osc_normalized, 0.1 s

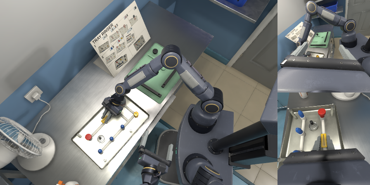R 622 -22 78, 37 63 -68, 87 -49 1, 19. L 320 98 377, -9 -94 -34, -92 21 -34, 110. Camera 390 261 1217, 6 -39 -92, -98 -20 2

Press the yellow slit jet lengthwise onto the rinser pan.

[0.001, -0.001, 0.006, 0.000, 0.000, 0.000, 1.00, 0.000, 0.000, 0.000, 0.000, 0.000, 0.000, -1.00]
